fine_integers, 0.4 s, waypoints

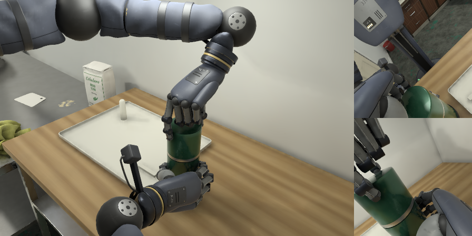R 510 20 104, 55 74 -39, 81 -58 5, 65, tips 21 9 125, 23 89 125, 5 88 125, -12 84 121, -28 84 109. L 517 25 210, 0 0 -100, 100 3 0, 45, tips 14 -6 124, 14 -87 125, 6 -45 63, -10 -42 56, -22 -42 51. Base. Camera 207 -353 533, 52 68 -52, 80 -60 2
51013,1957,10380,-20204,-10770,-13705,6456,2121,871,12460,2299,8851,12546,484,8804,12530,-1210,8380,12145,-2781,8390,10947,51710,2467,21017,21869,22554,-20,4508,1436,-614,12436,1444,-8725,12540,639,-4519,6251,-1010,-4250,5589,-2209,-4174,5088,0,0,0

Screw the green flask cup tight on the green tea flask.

51029,1908,9738,-20293,-10707,-13501,4973,2036,6089,10754,2098,5856,12142,468,7016,12233,-1173,7680,12117,-2781,8432,10947,51779,2563,20916,21528,22909,7,4735,1422,-365,12427,1430,-8927,12534,640,-4443,6287,-1059,-4198,5628,-2162,-4180,5102,-3,0,3
